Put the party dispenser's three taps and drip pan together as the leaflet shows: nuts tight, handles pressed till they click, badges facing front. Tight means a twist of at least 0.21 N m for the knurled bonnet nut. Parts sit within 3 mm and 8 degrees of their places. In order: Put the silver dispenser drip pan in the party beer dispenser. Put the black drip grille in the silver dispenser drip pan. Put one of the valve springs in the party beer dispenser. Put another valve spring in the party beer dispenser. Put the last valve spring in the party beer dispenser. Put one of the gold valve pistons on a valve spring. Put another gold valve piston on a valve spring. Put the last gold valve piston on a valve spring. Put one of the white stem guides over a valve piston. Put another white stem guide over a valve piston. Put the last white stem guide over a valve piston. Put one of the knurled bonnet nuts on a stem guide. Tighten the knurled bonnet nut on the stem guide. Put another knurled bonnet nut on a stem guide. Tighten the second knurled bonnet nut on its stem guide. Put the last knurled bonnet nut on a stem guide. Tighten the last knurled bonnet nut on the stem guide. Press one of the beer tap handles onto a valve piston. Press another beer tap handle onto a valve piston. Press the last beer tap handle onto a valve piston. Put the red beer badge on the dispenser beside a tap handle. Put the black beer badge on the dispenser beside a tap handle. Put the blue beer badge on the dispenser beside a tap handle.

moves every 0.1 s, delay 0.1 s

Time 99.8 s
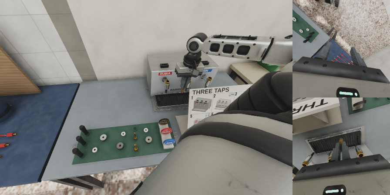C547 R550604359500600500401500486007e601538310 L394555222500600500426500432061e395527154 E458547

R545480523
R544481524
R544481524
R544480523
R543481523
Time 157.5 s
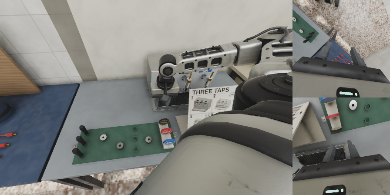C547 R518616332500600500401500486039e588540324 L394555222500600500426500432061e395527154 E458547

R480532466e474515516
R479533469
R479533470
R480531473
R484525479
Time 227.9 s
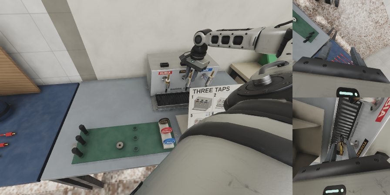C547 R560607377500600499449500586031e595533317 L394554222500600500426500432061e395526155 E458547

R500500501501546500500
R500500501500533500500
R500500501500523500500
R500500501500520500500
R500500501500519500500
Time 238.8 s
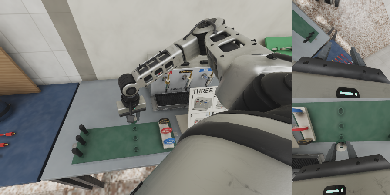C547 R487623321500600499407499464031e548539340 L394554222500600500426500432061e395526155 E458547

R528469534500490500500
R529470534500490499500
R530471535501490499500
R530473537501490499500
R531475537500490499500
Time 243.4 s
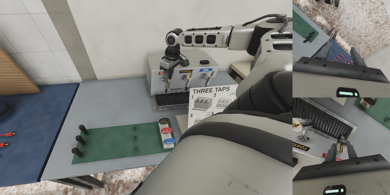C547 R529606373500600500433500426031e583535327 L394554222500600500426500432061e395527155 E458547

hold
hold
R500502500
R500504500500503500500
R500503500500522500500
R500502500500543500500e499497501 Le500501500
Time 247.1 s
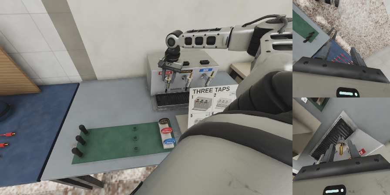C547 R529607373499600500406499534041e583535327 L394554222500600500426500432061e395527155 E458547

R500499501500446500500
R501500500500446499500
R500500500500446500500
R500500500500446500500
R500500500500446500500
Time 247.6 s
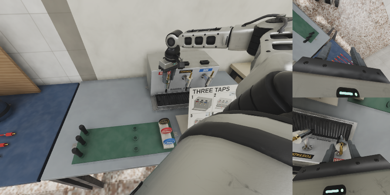C547 R530607373500600500422500437041e583535328 L394554222500600500426500432061e395527155 E458547

R500500500500446500500
R500500500500446500500e499497501 Le500501500
R500500500500446500500 Le501498499
R499499501500446500500
R500500500500445500500
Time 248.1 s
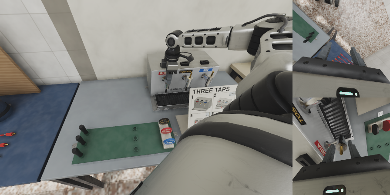C547 R530607373500600500512500401041e583534328 L394554222500600500426500432061e395527155 E458547

R500500500500445500500
R500500500500446500500
R500500500500446500500e500498499
R500500500500446500500
R500500500500446500500
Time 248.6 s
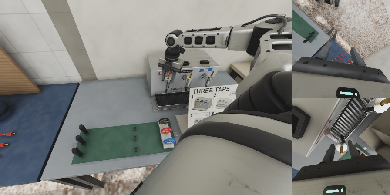C547 R530607373500600500591500459041e583535328 L394554222500600500426500432061e395527155 E458547

R500500500500446500500
R500500500500446501500
R501500500500458500500
R500500500500480500500
R500500500500495500500
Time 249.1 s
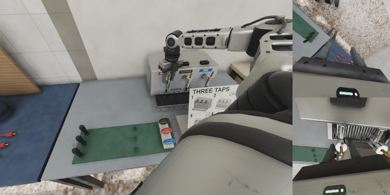C547 R530607373500600500587500550041e583535328 L394554222500600500426500432061e395527155 E458547

R500500500
hold
R500500500500500500460
hold
hold
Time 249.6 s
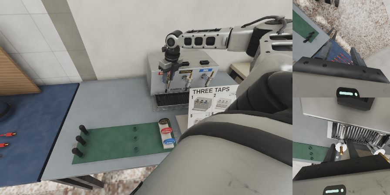C547 R529607373500600500584500554031e583535328 L394554222500600500426500432061e395527155 E458547

hold
R500500500500504500500
R500500500500523500500e500496500 Le501500500
R500500500500543500500
R500500500500552500500
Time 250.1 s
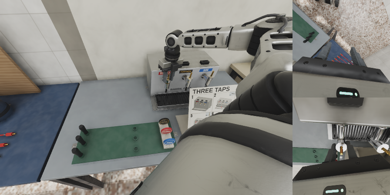C547 R530607373500600500594500533031e583534328 L394554222500600500426500432061e395526155 E458547

R500500500500554500500
R500500500500554500500
R500500500500554500500
R500500500500554500500
R500500500500555500500e499498500
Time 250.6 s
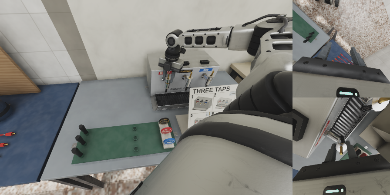C547 R530607373500600500578500437031e583534327 L394554222500600500426500432061e395526155 E458547

R499500500500555500500
R499500500500554500500
R499500501500554500500
R499500501500554500500
R499500501500554500500
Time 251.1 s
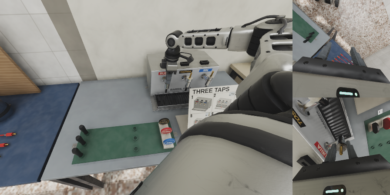C547 R530608373500600500487500401031e583535328 L394554222500600500426500432061e395526154 E458547

R499500501500555500500e499497501 Le501500500
R499500501500555500500
R499500501500554500500
R499500501500554500500
R500500501500554500500
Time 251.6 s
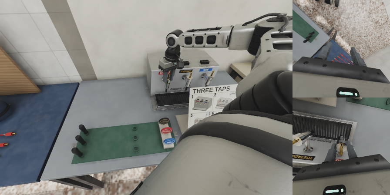C547 R530607373500600500409500459031e583534328 L394554222500600500426500432061e395525154 E458547

R500500501500554500500
R500500501500555500500e498498500
R500500501500555500500 Le499502501
R500500501500554500500
R500500501500554500500
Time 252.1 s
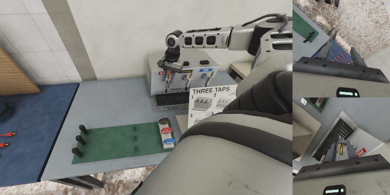C547 R529607373500600500417500556031e583534328 L394554222500600500426500433061e395526155 E458547

R500500501500554500500
R500500501500554500500
R500500501500555500500e498498500
R500500501500555500500
R500500501500551500500
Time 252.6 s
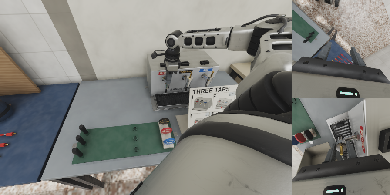C547 R529608373500600500505500600031e583535328 L394554222500600500426500432061e395527155 E458547

R500500501500532500500
hold
hold
hold
R500500500500500500510
hold
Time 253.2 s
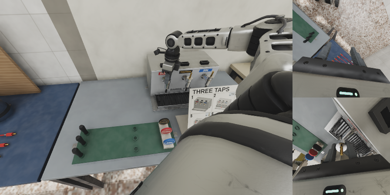C547 R529608373500600500542500591031e583535328 L394555222500600500426500432061e395527154 E458547

hold
hold
R500500500500487500500
R500500500500466500500
R501500500500451500500
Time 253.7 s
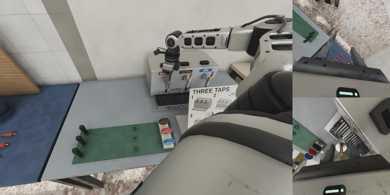C547 R529608373500600500535500593041e583535328 L394555222500600500426500432061e395527154 E458547

R501500500500446500500e499498500 Le501500500
R500501500500446500500
R499499500500446500500
R500500499499446500500
R500500500500445500500
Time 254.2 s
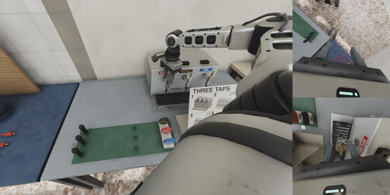C547 R530607373500600500443500582041e583534328 L394554222500600500426500432061e395526154 E458547

R500501500500445500500
R500500500500446500500e499498500
R500500500500446500500 Le499502501
R500500500500446500500
R500500500500446500500
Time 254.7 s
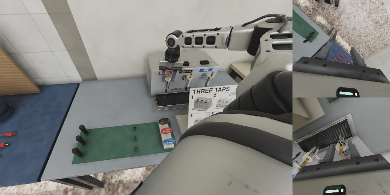C547 R529607373500600500400500494041e583534328 L394554222500600500426500432061e395526155 E458547

R500500500500446500500
R500500500500445500500
R500500500500445500500e499497501 Le500501500
R500500501500446500500
R500499501501446500500
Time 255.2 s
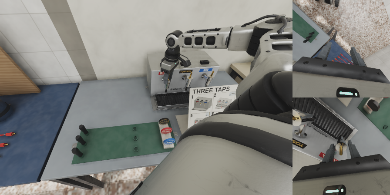C547 R530607373500600500454499411041e583534328 L394554222500600500426500432061e395527155 E458547

R501500499500446500500
R500500500500446500500
R500501500500446500500
R500500500500445500500
R500500500500445500500e500497500 Le500501500
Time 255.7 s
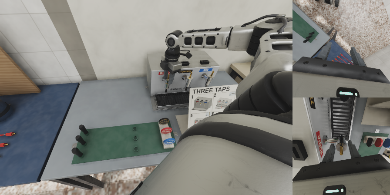C547 R529607373500600500551500414041e583535328 L394554222500600500426500432061e395527155 E458547

R500500500500446500500
R500499500500446500500
R500500500500446500500
R500500500500446501500
R500500500500446500500
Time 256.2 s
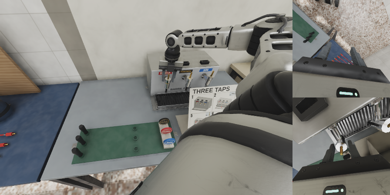C547 R529607373500600500600500499041e583534328 L394554222500600500426500432061e395527155 E458547

R500500500500458500500
R500500500500479500500
hold
hold
R500500500500500500460
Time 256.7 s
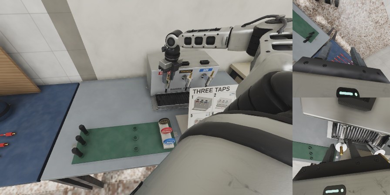C547 R530607373500600500584500555041e583535328 L394554222500600500426500432061e395527155 E458547

hold
hold
hold
R500500500500504500500
R500501500500523500500e500497500
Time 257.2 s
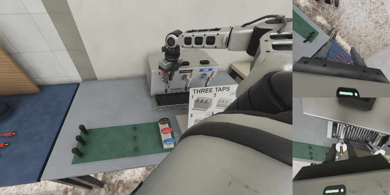C547 R530607373500600500584500554031e583535328 L394554222500600500426500432061e395527155 E458547

R500501500500543500500
R500501500500552500500
R500501500500554500500
R500501500500555500500
R500501500500555500500
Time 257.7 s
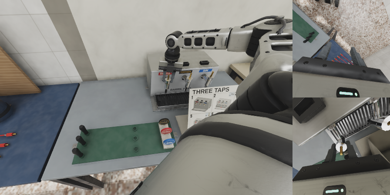C547 R530608373500600500597500474031e583535328 L394555222500600500426500432061e395527155 E458547

R500501500500554500500e499497500 Le501500500
R500501500500554500500
R499501500500554500500
R499501500500554500500
R499501501500554500500
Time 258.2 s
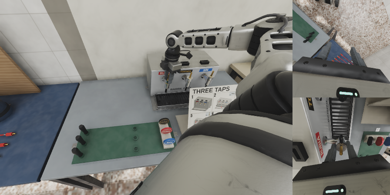C547 R530607373500600500529500404031e583534328 L394554222500600500426500432061e395526155 E458547

R499501501500555500500
R499501501500555500500
R499501501500554500500e499497501 Le500501500
R499501501500554500500
R499501501500554500500
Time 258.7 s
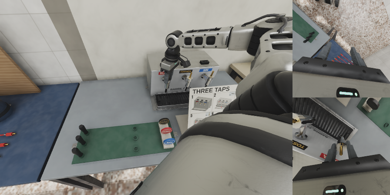C547 R530607373500600500433500426031e583534328 L394554222500600501426500432061e395526155 E458547

R500501501500554500500
R500501501500555500500
R500501501500555500500
R500501501500554500500
R500501501500554500500e499497501 Le500501500
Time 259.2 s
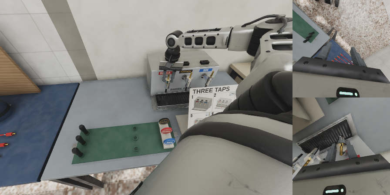C547 R530608373500600500402500518031e583535328 L394554222500600500426500432061e395527155 E458547

R500501501500555499500
R500501501500555499500
R500501501500554500500
R500501501500554500500
R500501501500554500500
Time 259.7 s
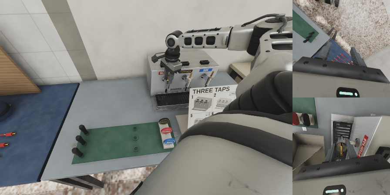C547 R529608373500600500464500593031e583534328 L394554222500600500426500432061e395527155 E458547

R500501501500554500500
R500501501500551500500
R500501501500532500500e499497501 Le500501500
R500501501500512500500
hold
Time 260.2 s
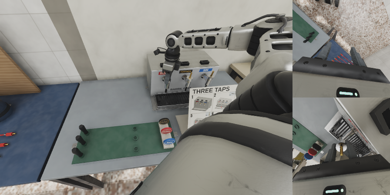C547 R529608373500600500541500591031e583534328 L394554222500600500426500432061e395527155 E458547

hold
R500501500500499500510
hold
hold
R500500500
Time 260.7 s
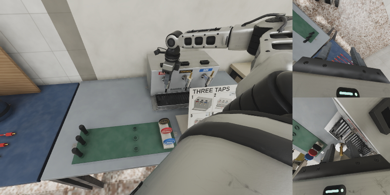C547 R530608373500600500541500591041e583534328 L394554222500600500426500432061e395527155 E458547

R500500500500496500500
R500500500500477500500
R500500500500457500500
R500500500500448500500
R500499500500446500500
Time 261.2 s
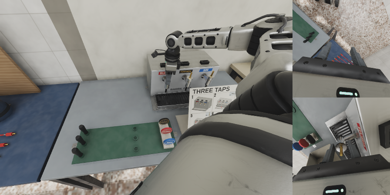C547 R529608373500600500499500600041e583534328 L394554222500600500426500432061e395527155 E458547

R500500500500446500500
R500500500500446500500
R500500500500446500500e499497500 Le500501500
R500500500500446500500
R500499501500446500500
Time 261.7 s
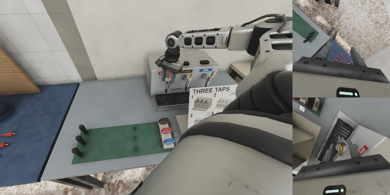C547 R529608373500600500415500552041e583534328 L394554222500600500426500432061e395527155 E458547

R501501500500445500500
R500500500500445500500
R500500500500446500500
R500500500500446500500
R500500500500446500500e499497500 Le500501500
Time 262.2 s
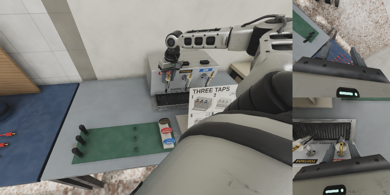C547 R529608373500600500411500454041e583535328 L394554222500600500426500432061e395527155 E458547

R500500500500446500500
R499499500500446500500
R501501499500446500500
R500500500500446500500
R500500500500446500500
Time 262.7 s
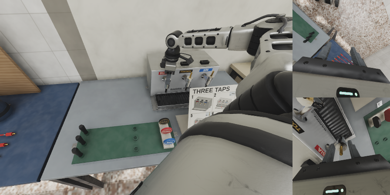C547 R530608373500600500492500400041e583534328 L394554222500600500426500432061e395527155 E458547

R500500500500445500500
R500500500500445500500e500497500 Le500501500
R500500500500446500500 Le501497500
R499499501500446500500
R500500500500446500500
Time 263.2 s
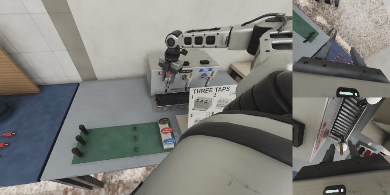C547 R529607373500600500581500442041e583534328 L394554222500600500426500432061e395527155 E458547

R500500500500446500500
R500500500500446500500
R501500500500446500500
R500500500500449501500e500498499
R500501500500468500500
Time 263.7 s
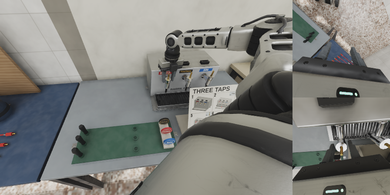C547 R530607373500600500593500538041e583535328 L394554222500600500426500432061e395526155 E458547

R500500500500489500500
hold
hold
R500500500500500500460
R500500500500500500460
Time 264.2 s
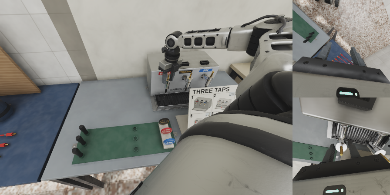C547 R530608373500600500584500555041e583535328 L394555222500600500426500432061e395527154 E458547

R500500500500500500460
hold
R500500500500504500500
R500501500500523500500
R500501500500543500500
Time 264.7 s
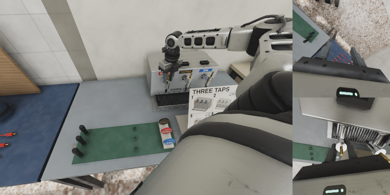C547 R530608373500600500587500549032e583535328 L394555222500600500426500432061e395527154 E458547

R500501500500552500500
R500501500500554500500
R500501500500554500500
R500501500500554500500e499497501 Le501500500
R500501500500555500500
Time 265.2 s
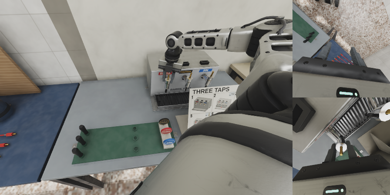C547 R530608373500600500589500455032e583535328 L394555222500600500426500432061e395527155 E458547

R500501500500555500500
R500501500500554500500
R499501500500554500500
R499501501500554500500
R499501501500554500500
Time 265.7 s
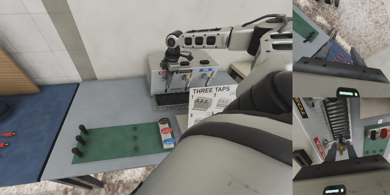C547 R530608373500600500508500400032e583534328 L394554222500600500426500432061e395526155 E458547

R500501501500554500500e499498500
R499501501500554500500
R499501501500555500500
R499501501500555500500
R500501501500554500500
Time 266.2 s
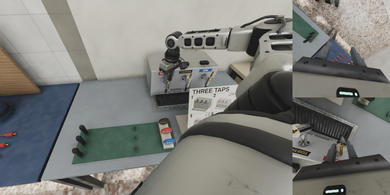C547 R530608373500600500419500441032e583535328 L394555222500600500426500432061e395526154 E458547

R500501501500554500500
R500501501500554500500e499497501 Le501500500
R500501501500554500500 Le499503502
R500500501500554500500
R500501501500555500500
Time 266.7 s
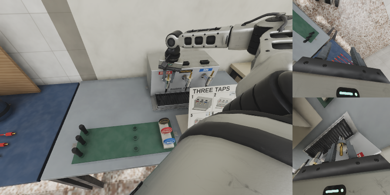C547 R530608373500600500407500537031e583534328 L394554222500600501426500432061e395526155 E458547

R500501501500555500500
R500501501500552499500
R500500501500540499500
R500500501500527500500
R499500501500520500500
